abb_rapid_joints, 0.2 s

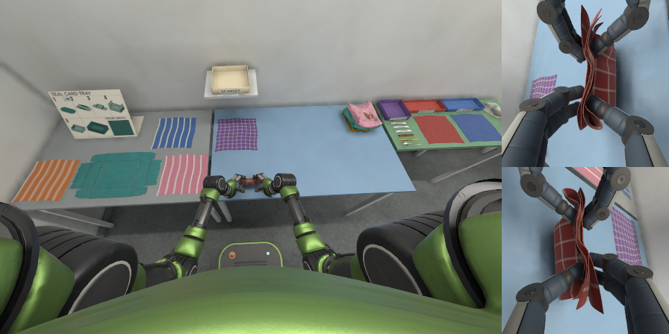R joints -10 -8 91 23 -77 -14, 493 -49 852, 64 51 -58, 68 -2 73, 0, tips 0 -7 143, 12 10 145, -12 10 145. L joints -14 -7 90 22 -75 -12, 493 24 852, 63 -52 -58, -67 1 -74, 0, tips 0 9 144, 12 -9 146, -12 -9 146. Torso joints 746. Base. Camera 97 -3 1733, 48 -2 -88, -4 -100 0
T_ROB_R: MoveAbsJ [-10.3,-7.9,91.1,23.2,-76.6,-14.3], vmax, fine, tool0;
T_ROB_R: g_MoveTo 0.0;
T_ROB_R: Set_thumb [0.0,-7.4,142.5];
T_ROB_R: Set_index [11.5,9.6,145.3];
T_ROB_R: Set_middle [-11.5,9.7,144.8];
T_ROB_L: MoveAbsJ [-14.3,-6.7,90.1,22.3,-75.4,-12.4], vmax, fine, tool0;
T_ROB_L: g_MoveTo 0.3;
T_ROB_L: Set_thumb [0.0,8.5,143.9];
T_ROB_L: Set_index [11.5,-8.8,145.8];
T_ROB_L: Set_middle [-11.5,-8.9,145.8];
Set_torso [745.9];
Set_base [0.0,0.0,0.0];

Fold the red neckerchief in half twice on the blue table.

T_ROB_R: MoveAbsJ [-11.2,-10.0,89.3,23.3,-70.9,-15.8], vmax, fine, tool0;
T_ROB_R: Set_thumb [0.0,3.2,137.4];
T_ROB_R: Set_index [11.5,0.3,141.7];
T_ROB_R: Set_middle [-11.5,2.1,141.7];
T_ROB_L: MoveAbsJ [-15.1,-8.8,88.4,22.5,-70.4,-13.7], vmax, fine, tool0;
T_ROB_L: g_MoveTo 0.0;
T_ROB_L: Set_thumb [0.0,3.6,142.0];
T_ROB_L: Set_index [11.5,-4.9,144.3];
T_ROB_L: Set_middle [-11.5,-5.9,144.4];
Set_base [0.1,0.0,0.0];
